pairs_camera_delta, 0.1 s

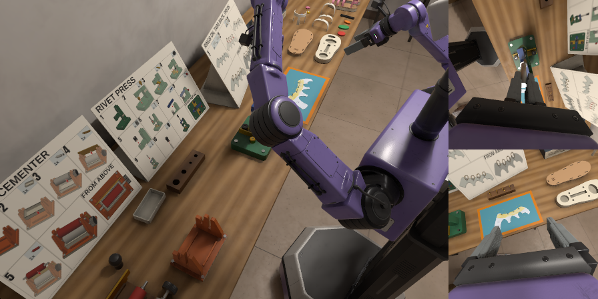R 489 -397 1221, -55 19 82, 59 -60 54, 94. L 113 -239 960, 1 66 75, -58 -61 54, 13. Base. Camera 1649, 0 -66 -75

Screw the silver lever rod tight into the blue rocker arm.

R: position x=-1 y=+0 z=+0 | L: position x=-1 y=+1 z=+1 rotation rx=-0.2 ry=+21.9 rz=+25.6 grip=-7 | base forward=+0 left=+0 turn_left=+0.0
